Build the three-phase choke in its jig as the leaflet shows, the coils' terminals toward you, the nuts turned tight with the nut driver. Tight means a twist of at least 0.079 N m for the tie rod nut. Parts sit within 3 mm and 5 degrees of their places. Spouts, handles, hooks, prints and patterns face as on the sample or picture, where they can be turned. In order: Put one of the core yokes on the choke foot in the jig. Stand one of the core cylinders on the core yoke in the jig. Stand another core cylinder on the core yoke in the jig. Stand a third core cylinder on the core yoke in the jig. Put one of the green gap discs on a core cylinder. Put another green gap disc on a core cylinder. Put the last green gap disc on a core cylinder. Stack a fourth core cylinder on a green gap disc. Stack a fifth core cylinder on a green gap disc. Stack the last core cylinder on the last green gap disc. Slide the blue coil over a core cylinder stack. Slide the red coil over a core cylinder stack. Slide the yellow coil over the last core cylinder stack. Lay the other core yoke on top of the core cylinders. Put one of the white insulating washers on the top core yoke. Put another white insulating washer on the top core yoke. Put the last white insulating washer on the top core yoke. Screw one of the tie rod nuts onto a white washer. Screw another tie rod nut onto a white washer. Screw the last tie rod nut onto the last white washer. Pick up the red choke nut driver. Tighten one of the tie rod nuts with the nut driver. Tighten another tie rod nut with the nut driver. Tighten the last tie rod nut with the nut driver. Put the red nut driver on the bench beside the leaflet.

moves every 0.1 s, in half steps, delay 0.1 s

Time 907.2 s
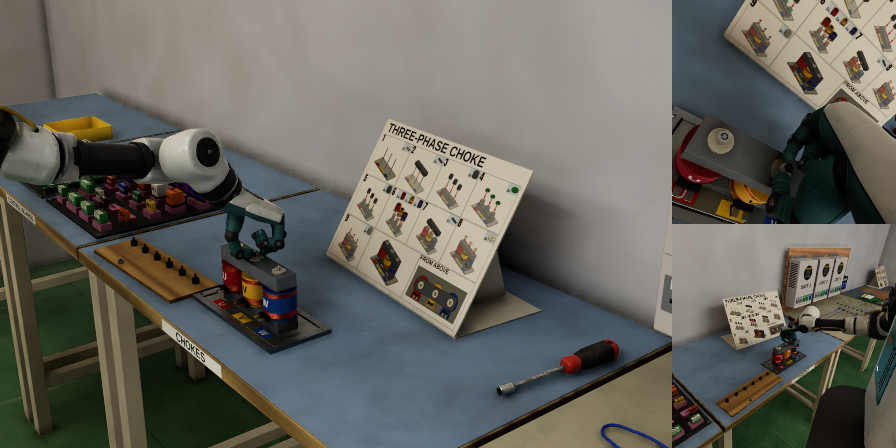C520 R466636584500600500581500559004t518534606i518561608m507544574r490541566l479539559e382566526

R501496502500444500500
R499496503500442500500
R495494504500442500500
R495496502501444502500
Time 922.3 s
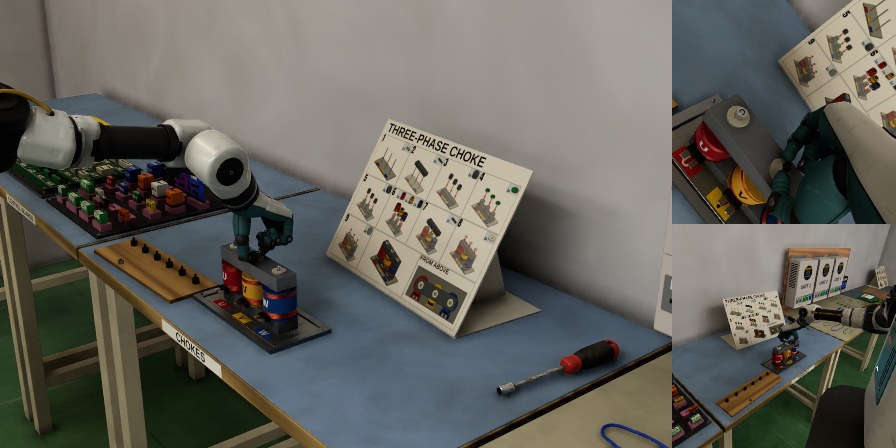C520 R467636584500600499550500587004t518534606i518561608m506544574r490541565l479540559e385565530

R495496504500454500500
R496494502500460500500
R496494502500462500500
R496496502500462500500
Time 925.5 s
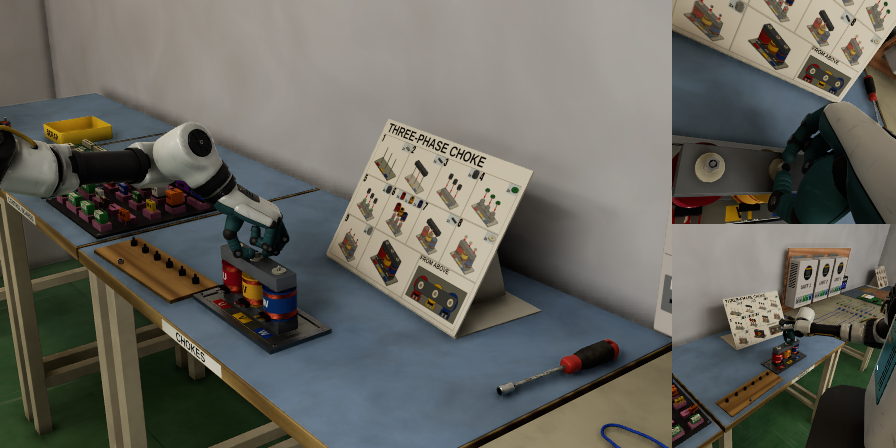C520 R466636584500600500600500499002t517535606i518560608m506545563r490543556l478542551e377579534

R496496502499606498500
R497496503499608498500
R495496504498608501500
R496496506498604501500t502506497i501495497
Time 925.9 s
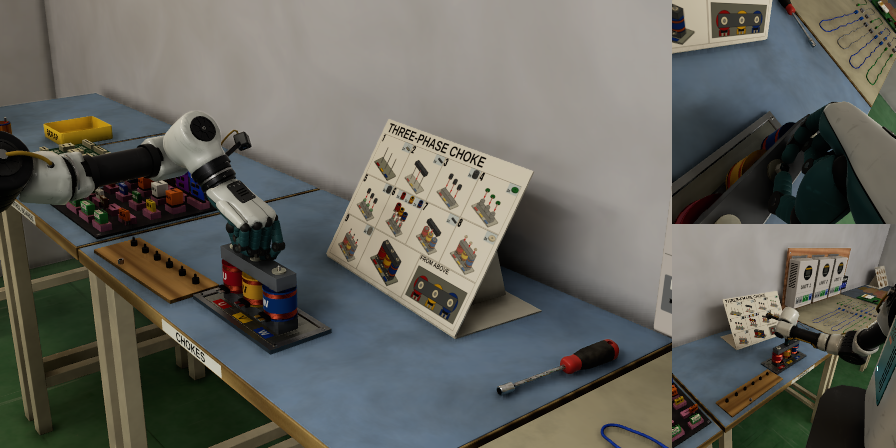C520 R466637583500600501572500430003t517534606i518559608m506545563r490543556l478542551e377588559

R498496505498588501500
R498494505498572501500
R498494501498562501500t501506498
R498494501500552500500i501496498
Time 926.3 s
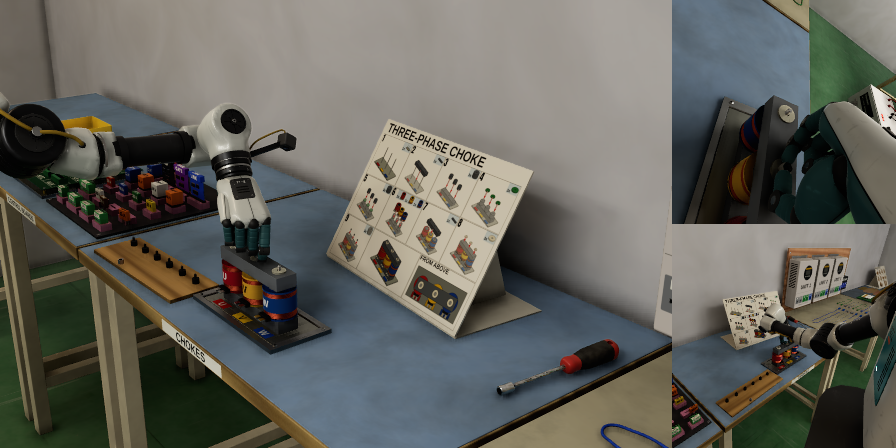C520 R466637584500600500529500404001t517536605i519557607m506545563r490543556l478542551e381583576

R496494500500530500500
R496494500
hold
R497494499
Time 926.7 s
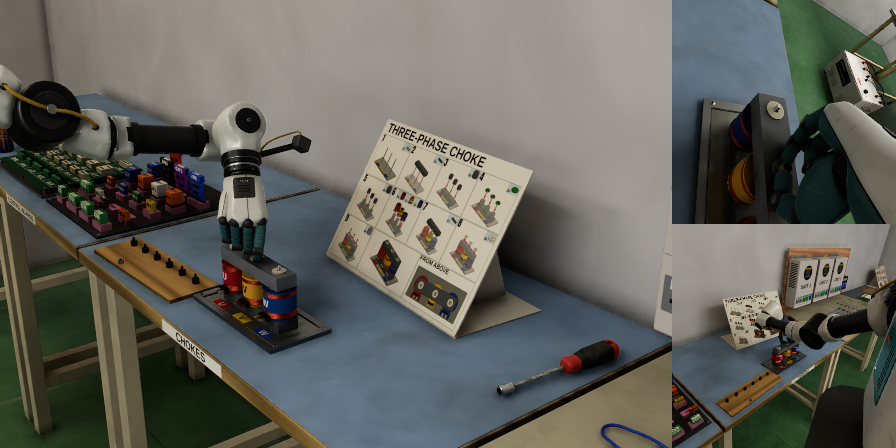C520 R466637584500600500511500401000t517536606i519557607m506545563r490543556l478542551e385576586

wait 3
Rt501503499i500497499
Rt500501500i500499500
R497494499500492500500t500498500i500502500
R498496496500470500500
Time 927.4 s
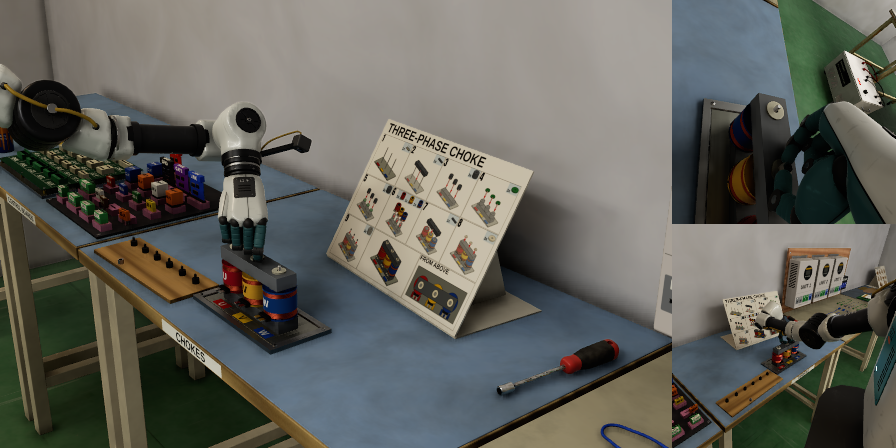C520 R466637585500600500511500401000t517536606i519557607m506545563r490543556l478542551e385575586

R497496497500450500500
R495496498500440500500
R497496497500428500500
R499496498500412500500
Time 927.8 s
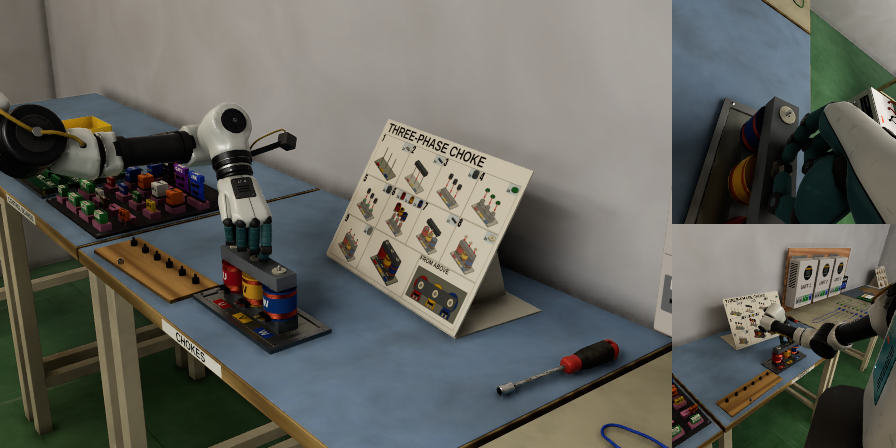C520 R466637584500600500546500411003t517534606i519559607m506545563r490543556l478542551e379586569

R499496498500398500500
R499496498502394499500
R499496498502392499500
R500496500501394502500
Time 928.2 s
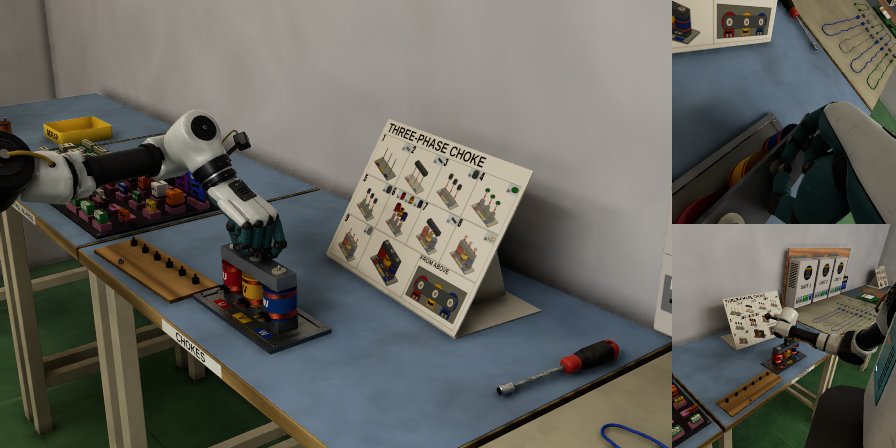C520 R466637584500600499590499456003t517534606i519559607m506545563r490543556l478542551e376587549

R499496503501400502500t500501499
R500496504503406501500t500501500
R502496504502414499500
R501494502502430499500
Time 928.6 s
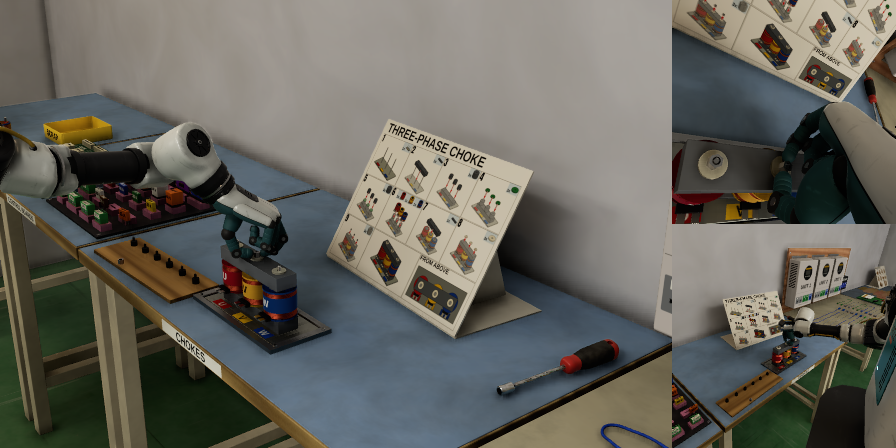C520 R466637584500600499596501527003t517534606i519559607m506545563r490543556l478542551e379574529

R501494502502440499500
R500496500501444502500
R500496500500442500500
R498496501500442500500
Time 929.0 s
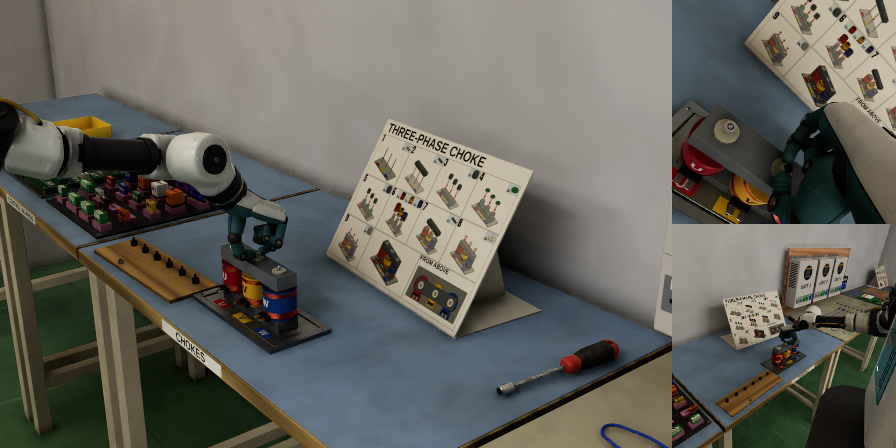C520 R466637584500600500574500567003t517535606i519559607m506545563r490543556l478542551e383566527

R497496503500442500500
R497496503500444500500
R495496504500450500500
R495496504500456500500
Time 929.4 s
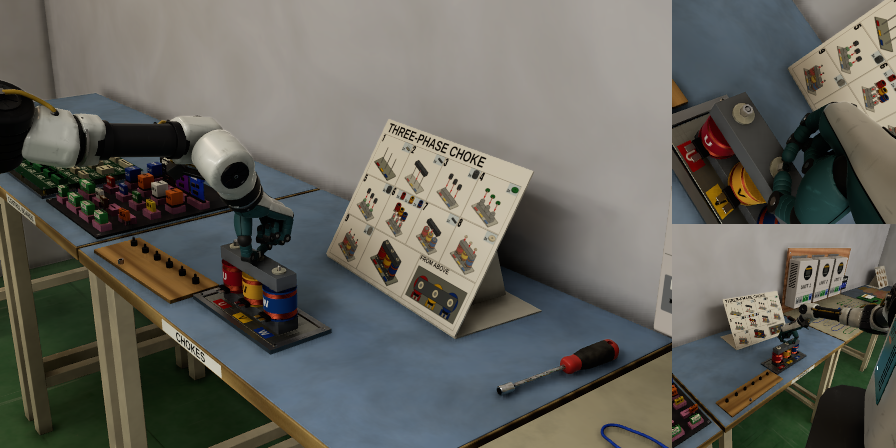C520 R467637584500600500541500591003t517535606i519559607m506545563r490543556l478542551e387566534

R495496502500462500500
R496496502500464500500
R498496501500464500500
R495496502498466501500t499501499
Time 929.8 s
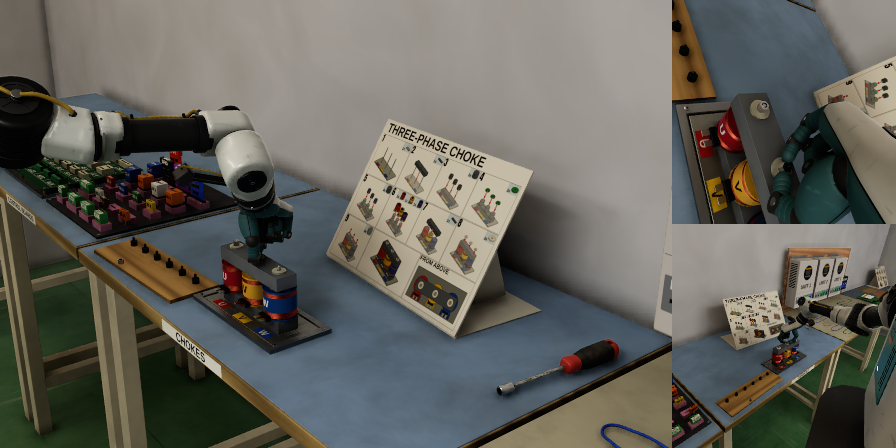C520 R467637585501600500513500599003t517534606i519559607m506545563r490543556l478542551e390567545

R491494504498478501500
R490494502
Rt500501500
Rt501501500
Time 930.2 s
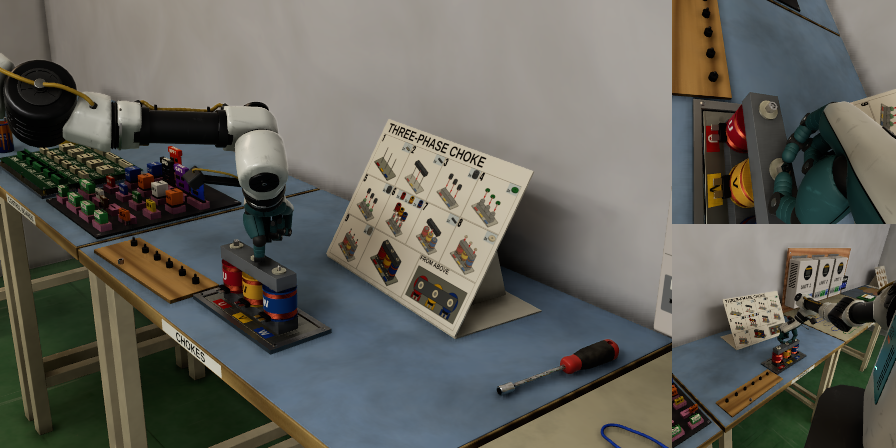C520 R467637585500600500497500600003t516534606i519559607m506545563r490543556l478542551e395564557

hold
hold
hold
hold
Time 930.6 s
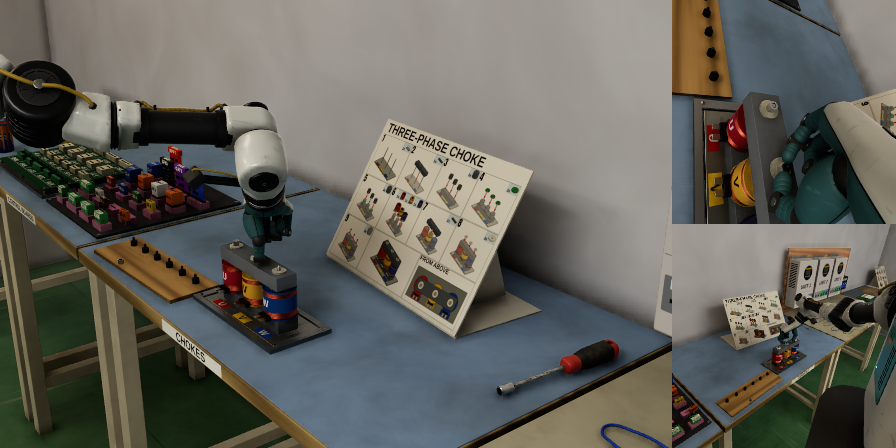C520 R467637585500600500497500600003t517534606i519559607m506545563r490543556l478542551e395564557

hold
Rt501499500i500496501m500498512r500497510l501497509
hold
Ri500496501
Rt501502500i500501500
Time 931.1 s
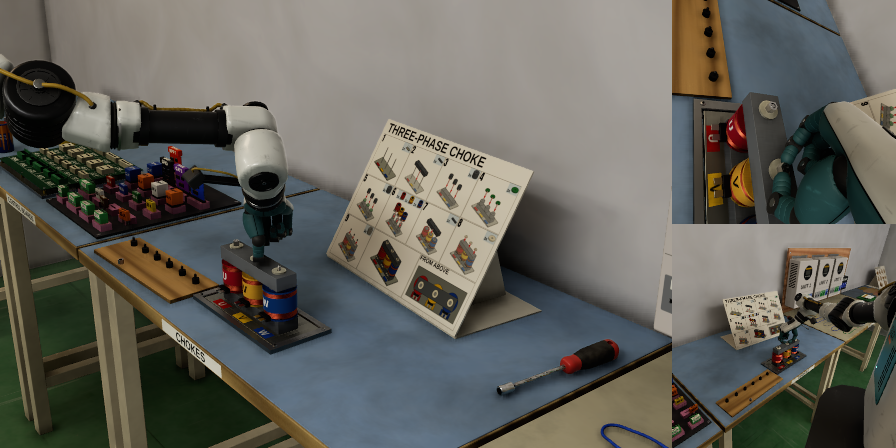C520 R467636585500600500497500600001t517533606i519556608m506543573r490540565l479539559e395564557

Rt500505498i500499498m500500499r500500499l500500499
Rt501507497i501496497m500500497r500500497l500500497
R495496498499508498500
R495494498499522498500i501495498m500500497r500500497l501500497
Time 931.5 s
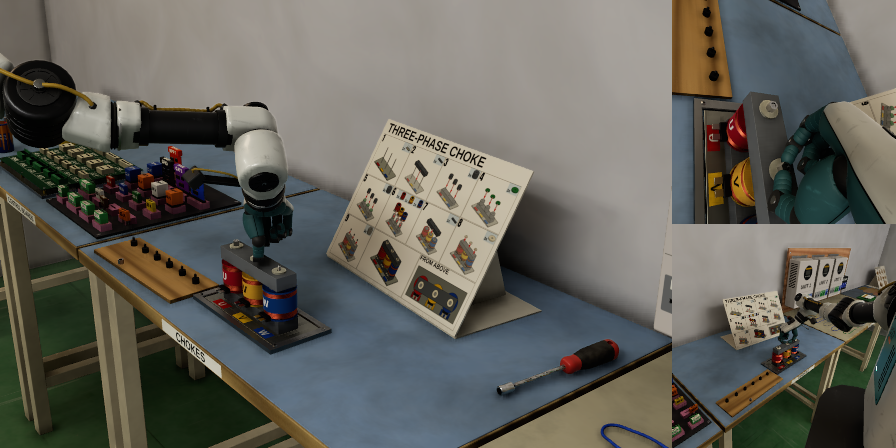C520 R467637585500600500499500600000t518535606i519556607m506543572r490540563l479539557e394565555

R493494499500532500500m500500497r500500497
R493494499502534499500m500500497l501501498
R496496500502536499500m500500497r500500497l500500498
R496496500500536500500
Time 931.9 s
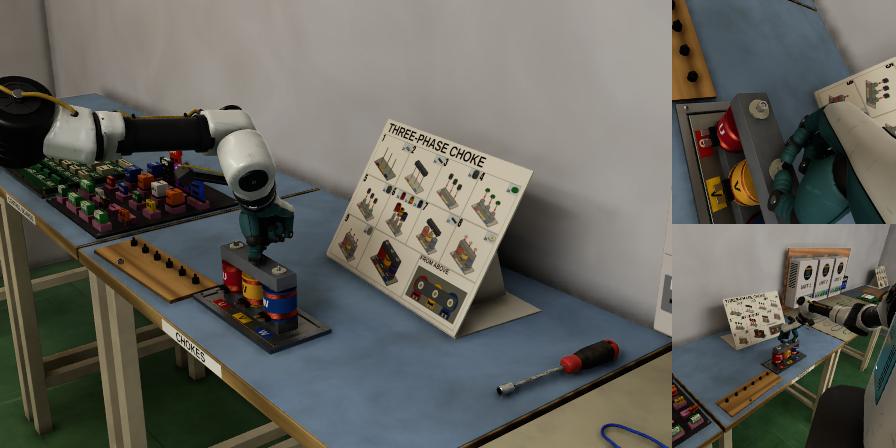C520 R467637585500600500519500598000t517536606i519557607m506543569r490540561l479540555e390567544

R496496500500540500500m500500497r500501497l500500498
R496496500499550498500
R496496500499556498500m500500497r500501498l500501498
R496496500500556500500
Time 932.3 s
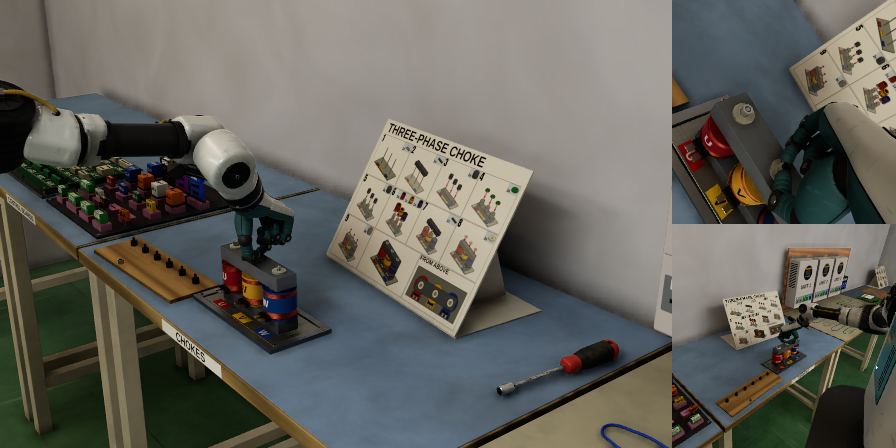C520 R467637584500600499549500587000t517536606i519557607m506543565r490541558l479540553e386565533

R496496500500558500500
R496496500502558499500i501494497m500501499r499501499l500501499
R496496502501558497500
R496496502499560498500
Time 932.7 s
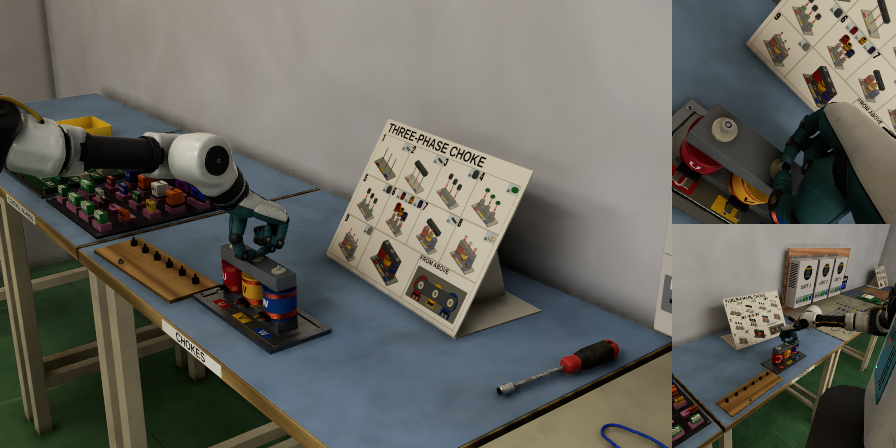C520 R467637584500600500580500561000t517536606i519557608m506544563r490542556l478541551e383566527

R496496502499572498500
R496496502500584500500
R496496502500594500500
R496496502499602498500
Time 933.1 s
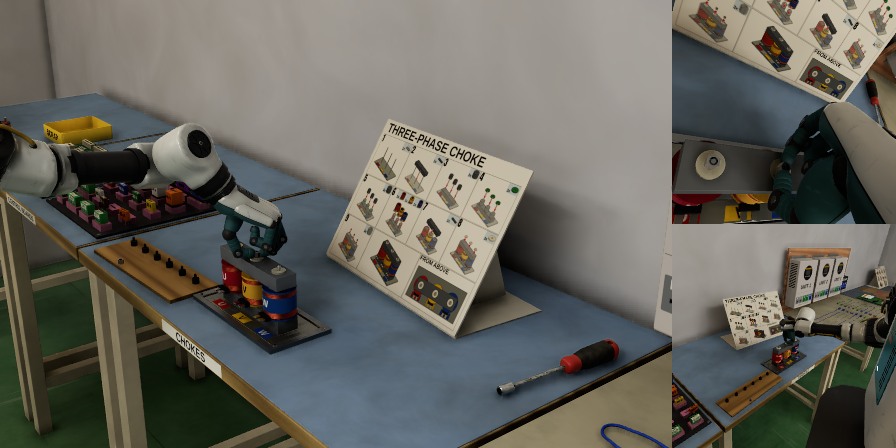C520 R466637584500600501599500512000t517536606i519556608m506544563r490542556l478541551e378575530

R496496502499606498500
R496496502498608501500
R497496503498606501500
R497496503498606501500
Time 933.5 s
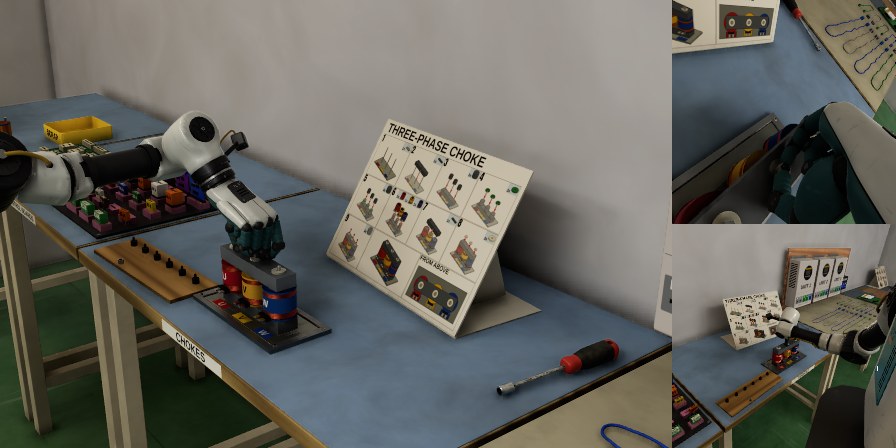C520 R466637584500600501581500441000t517535606i519556607m506544563r490542556l478541551e376587551

R497496503498594501500
R497496503498578501500
R499496503500564500500
R499496503500554500500
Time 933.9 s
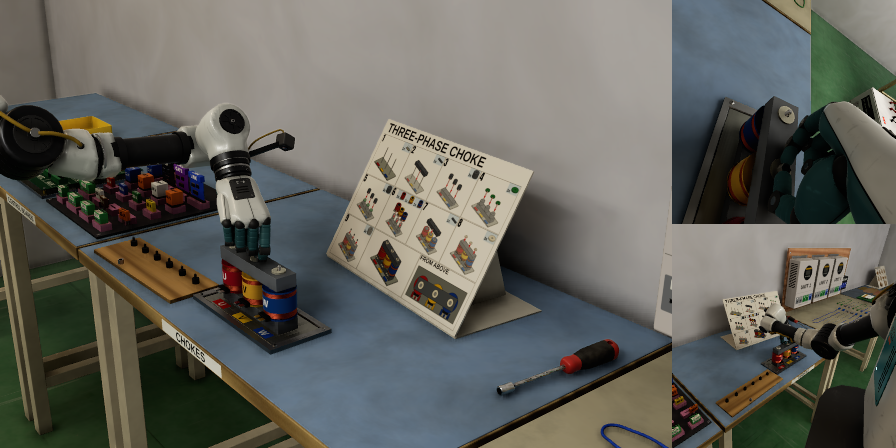C520 R465637584500600500531500405000t517535606i519556607m506544563r490542556l478541551e381583575

R498496501498532501500
hold
R498496501500502500500
hold
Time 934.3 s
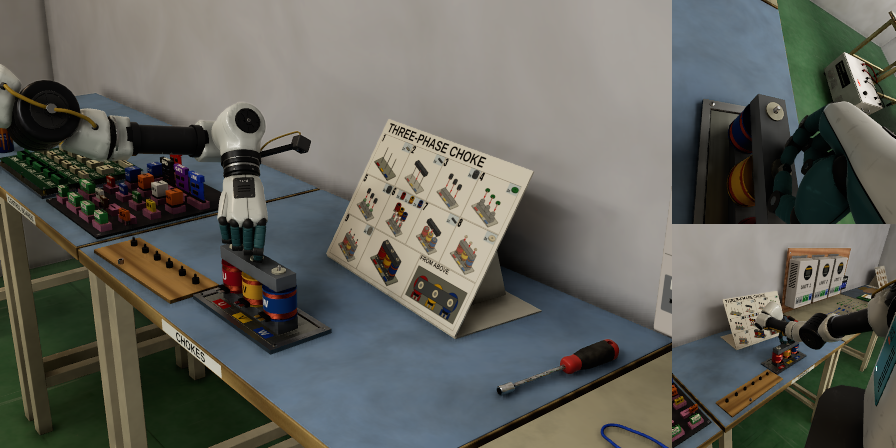C520 R465637584500600500512499401000t517535606i519556607m506544563r490542556l478541551e385576586

Rt501504498i501497498r500501500
Rt500501500i500499500
Rt500499500i500501500r500499500
Rt500497500i499502500r500499500
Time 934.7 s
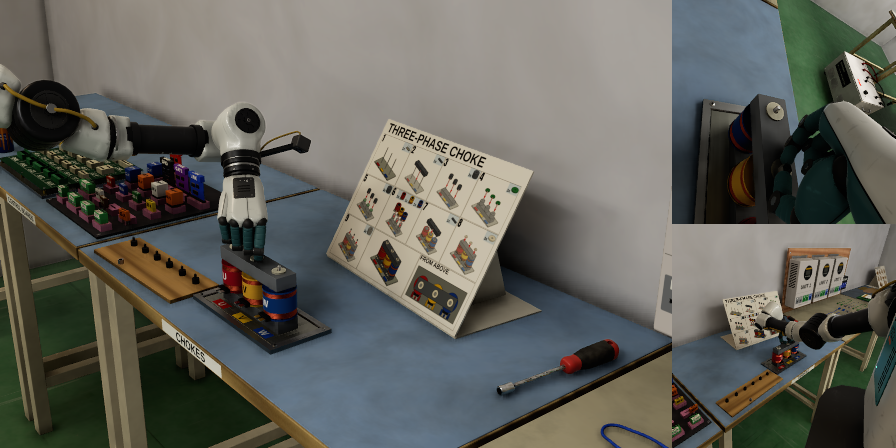C520 R466637584501600500512500401001t517535606i519556607m506544563r490542556l478541551e385576586

hold
R496494500
R496494500500496500500
R495494498500474500500t500501500
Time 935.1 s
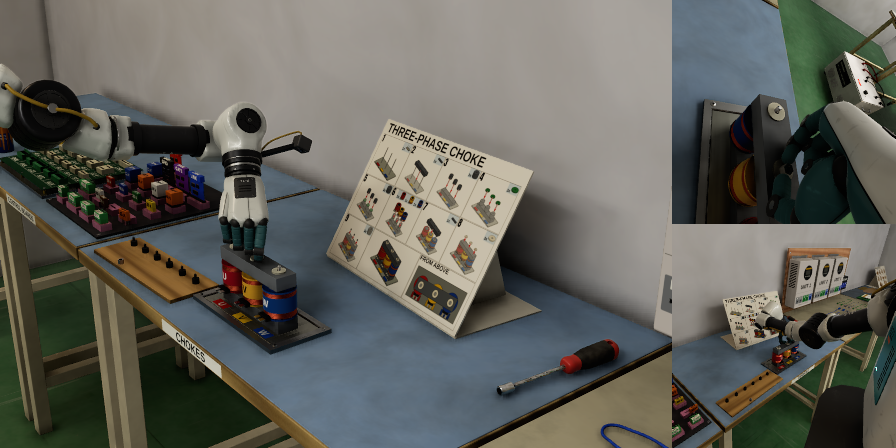C520 R466637584500600500512500401004t517532606i519558607m506544563r490541556l478541551e385575586

R497496497500454500500i500501500
R495496498500442500500i500502500m500500501r500500501l500500501
R497496499500430500500m500499505r500500503l500500503
R499496498500414500500m500499506r500500504l500499503
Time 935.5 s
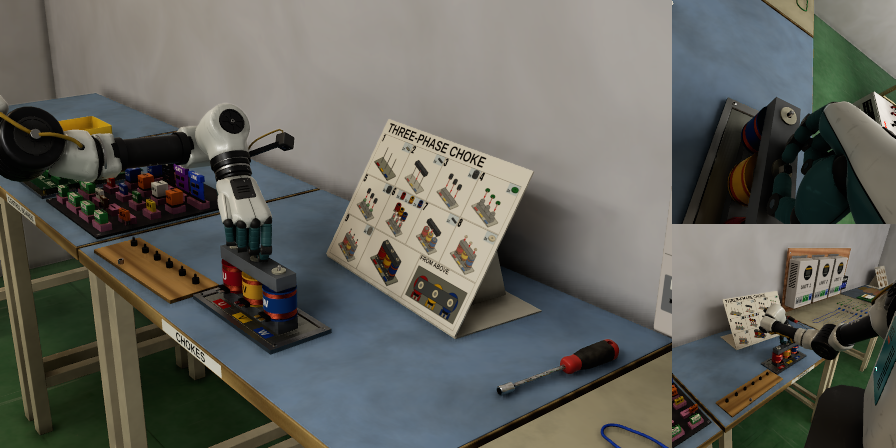C520 R466637584500600500544500410004t517533606i518559607m506544564r490541557l478541551e381584575

R499496498500400500500t501500501i500501501m500500506
R499496498500394500500m500500504r500500502l500500502
R500496500503394501500t501501500r500500502l501500502
R501496502503396501500t500501500
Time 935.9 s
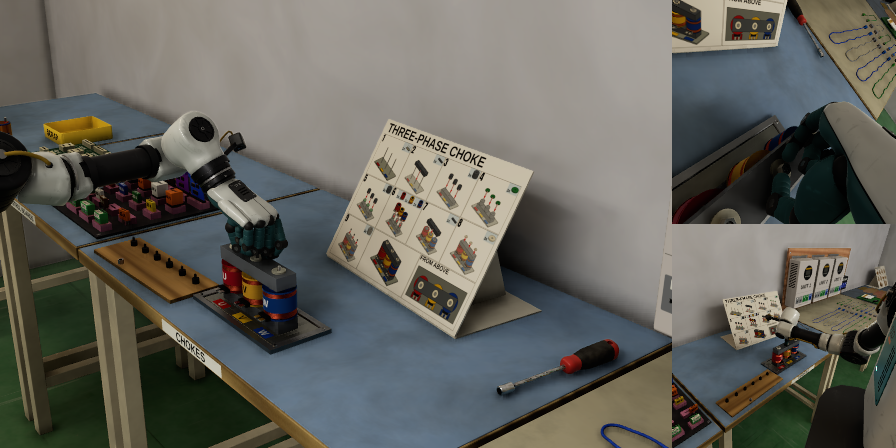C520 R466637584500600499592499461004t518533606i518560608m506543571r490541561l478541555e376587550

R499496503502400499500r500500502
R499496503500404500500l500500501
R501496502501412502500r500499501
R501496502503426501500i500498499r500499501l500499501
